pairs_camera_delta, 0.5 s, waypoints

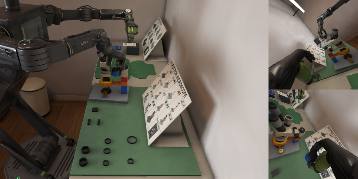R -94 -94 1083, -6 84 53, 78 -29 55, 33, tips 15 22 124, 24 70 126, 6 70 125, -10 42 56, -22 42 51. L -27 -330 1439, 6 100 5, -21 -4 98, 51, tips 15 -14 124, 24 -80 125, 6 -80 125, -10 -41 66, -21 -39 59. Base. Camera 778, 6 -84 -54

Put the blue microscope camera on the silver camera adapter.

R: position x=-30 y=-118 z=+68 rotation rx=+1.2 ry=-11.1 rz=-6.6 grip=-15 thumb thumb_x=+1 thumb_y=+18 thumb_z=-4 index index_x=-1 index_y=-9 index_z=-2 middle middle_x=+0 middle_y=-8 middle_z=-2 ring ring_x=+0 ring_y=+0 ring_z=+0 little little_x=+0 little_y=+0 little_z=+0 | L: position x=+0 y=+1 z=+0 grip=+1 thumb thumb_x=+0 thumb_y=+0 thumb_z=+0 index index_x=+0 index_y=+0 index_z=+0 middle middle_x=+0 middle_y=+0 middle_z=+0 ring ring_x=+0 ring_y=+0 ring_z=+0 little little_x=+1 little_y=+0 little_z=+0 | base forward=+0 left=+0 turn_left=+0.0
